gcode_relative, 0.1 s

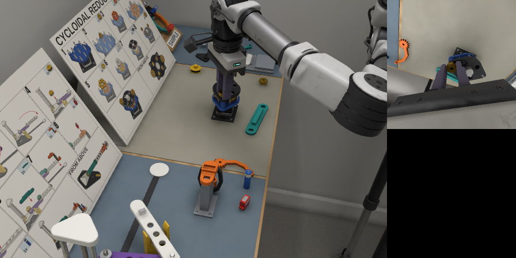R 604 149 100, 0 0 -100, 65 -76 0, 23. Camera 399 1013 697, 24 -74 -63, -95 -32 2

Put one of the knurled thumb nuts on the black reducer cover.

G91 G1 X0.0 Y-0.1 Z0.0 A0.3 B0.1 C-12.0 S0.4
